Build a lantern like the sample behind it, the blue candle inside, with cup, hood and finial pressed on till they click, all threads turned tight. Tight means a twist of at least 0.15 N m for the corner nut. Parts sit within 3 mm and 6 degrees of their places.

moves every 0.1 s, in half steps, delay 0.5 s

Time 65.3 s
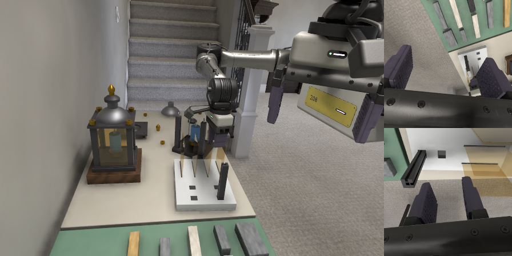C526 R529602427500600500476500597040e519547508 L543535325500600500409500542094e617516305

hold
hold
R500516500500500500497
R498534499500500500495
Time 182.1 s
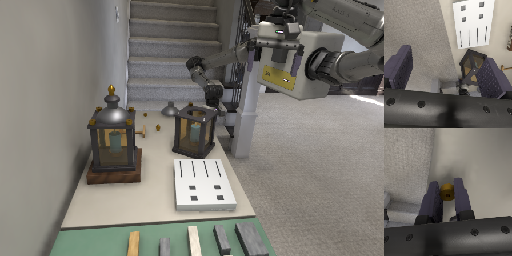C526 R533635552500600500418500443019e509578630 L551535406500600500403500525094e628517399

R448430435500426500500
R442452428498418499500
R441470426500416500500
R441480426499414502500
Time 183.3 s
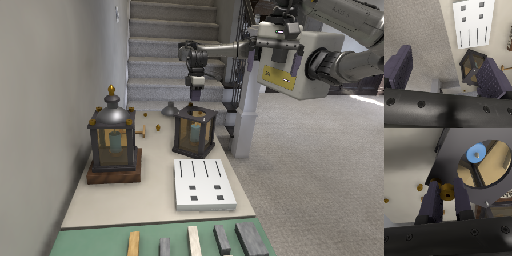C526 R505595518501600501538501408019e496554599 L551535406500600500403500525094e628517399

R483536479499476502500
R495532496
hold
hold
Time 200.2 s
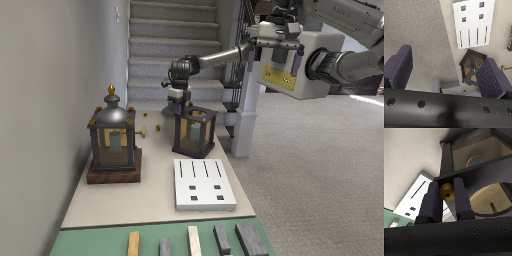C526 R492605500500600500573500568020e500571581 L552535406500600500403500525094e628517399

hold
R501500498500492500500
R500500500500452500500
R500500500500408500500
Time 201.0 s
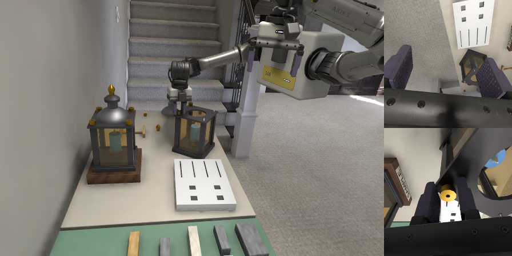C526 R492605500500600500592500538028e500572581 L551535406500600500403500525094e628517399

R500500500500382500500
R500500500500382500500e495480502
R500500500500384500500
R500498500500384500500
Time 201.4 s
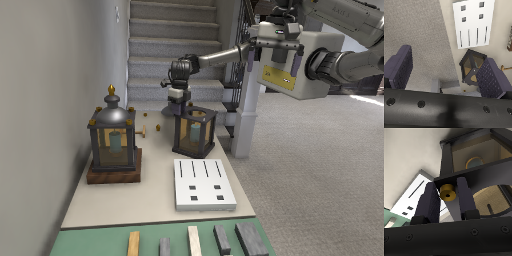C526 R491605501500600500534500594028e499568581 L551535406500600500403500525094e628517399

R500500500501382498500
R500500500500382500500
R500500500500382500500e497482503
R500500500500382500500
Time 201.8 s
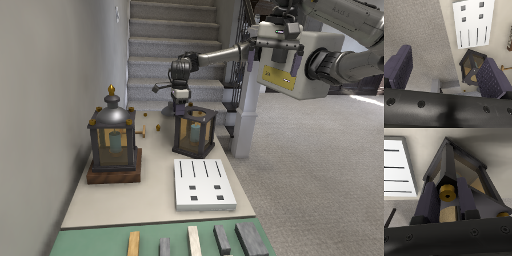C526 R491605500500600500449500586028e498564582 L551535406500600500403500525094e628517399

R500500500500382500500
R500500500500384500500
R500500500500384500500
R500500500500382500500e497484501
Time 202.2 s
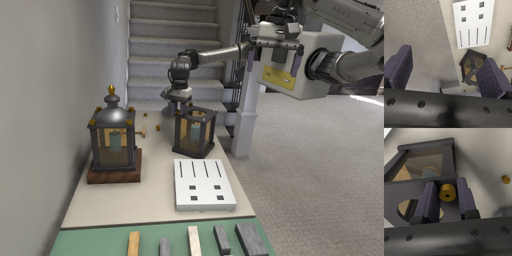C526 R492605500500600500401500516028e497562582 L551535406500600500403500525094e628517399

R500500500500382500500
R500500500500382500500
R500500500500382500500
R500500500500384500500
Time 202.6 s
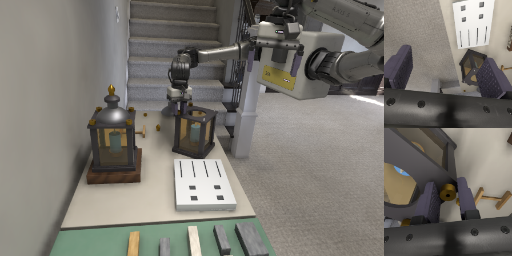C526 R492605500500600500424500435028e497560582 L551535406500600500403500525094e628517399

R500500500500384500500
R500500500500382500488e498486499
R500500500500382500500
R500498500501390498500
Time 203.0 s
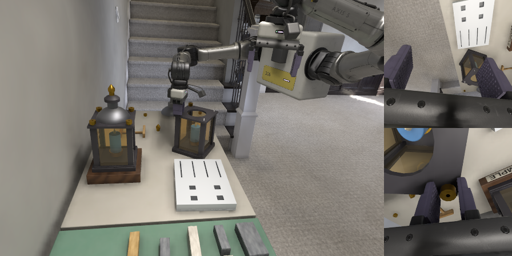C526 R492605500500600500502500400028e497557582 L551535406500600500403500525094e628517399

R500500500501432498500
R500500500500474500500
hold
hold
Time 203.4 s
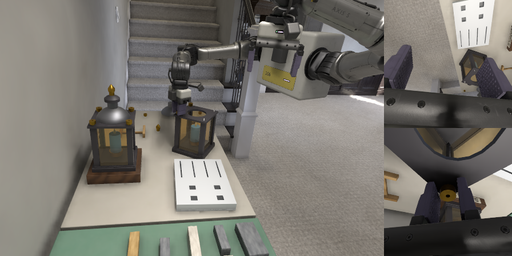C526 R492605500500600500578501437028e496555582 L551535406500600500403500525094e628517399

hold
hold
R500500500500550500500
R500500500500598500500e500502500
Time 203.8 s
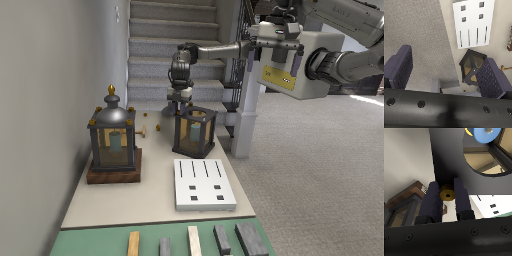C526 R492605500500600501597500475020e496555582 L551535406500600500403500525094e628517399

R500500500500616500500
R500500500500616500500
R500500500500618500500
R500500500500618500500
R500500500500618500500e501506498
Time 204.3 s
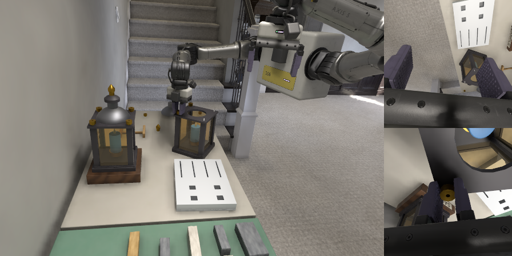C526 R492605500500600501582500442020e496556582 L551535406500600500403500525094e628517399

R500500500502618501500
R500500500502618501500
R500500500500618500500
R500500500500618500500e501506503
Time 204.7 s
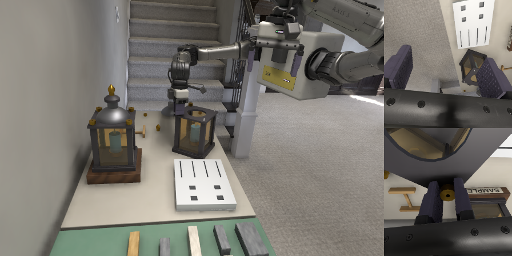C526 R492605500501600500508500400020e497558582 L551535406500600500403500525094e628517399

R500500500500618500500
R500500500500618500500
R500500500500618500500
R500500500500616500500e502508496
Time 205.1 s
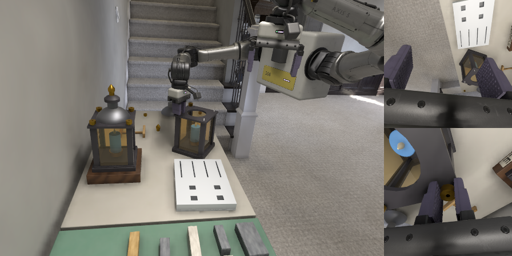C526 R492605500500600500429500430020e497560582 L551535406500600500403500525094e628517399

R500500500500618500500
R500500500500618500500
R500500500501618498500
R500500500501618498500e503512499
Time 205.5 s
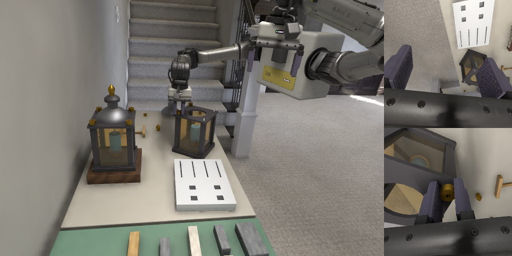C526 R492605500500600500400500510020e498562582 L551535406500600500403500525094e628517399

R500500500500618500500
R500500500500616500500
R500500500500618500500
R500500500500618500500e504514495
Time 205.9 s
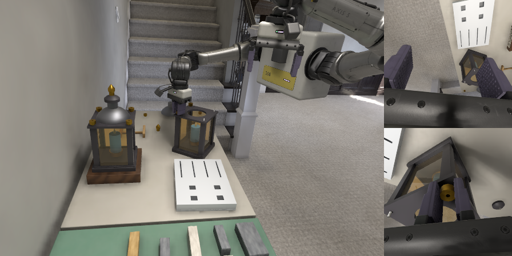C526 R492605500500600500444500583020e498565582 L551535406500600500403500525094e628517399

R500500500500618500500
R500500500500618500500
R500500500500610500510
R500500500500568500508
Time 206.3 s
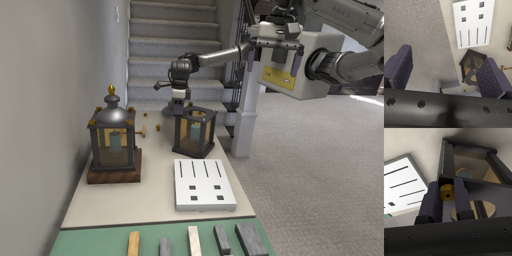C526 R492605500500600500527500596020e499569581 L551535406500600500403500525094e628517399

R500500500500526500500e500498500
hold
R499500502500492500500
R500500500500450500500
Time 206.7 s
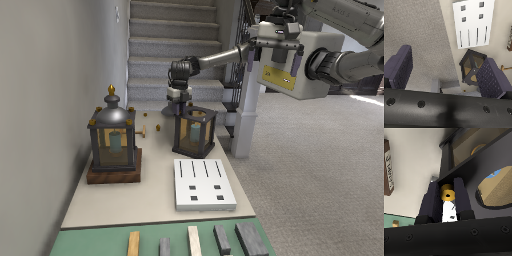C526 R492605500500600500591500542020e500573581 L551535406500600500403500525094e628517399

R500500500500410500500
R500500500500390500500
R500500500500386500500e492478503
R500500500500384500500
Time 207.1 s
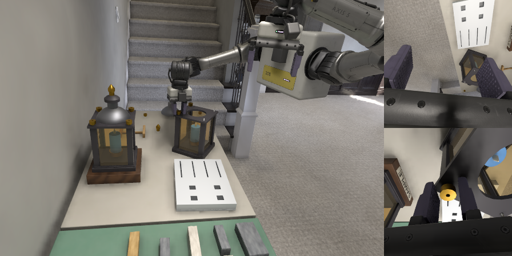C526 R492605500500600500594500534028e500572581 L551535406500600500403500525094e628517399

R498500499500386500500
R500498500500386500500
R500500500500386500500
R500500500500384500500e496480500
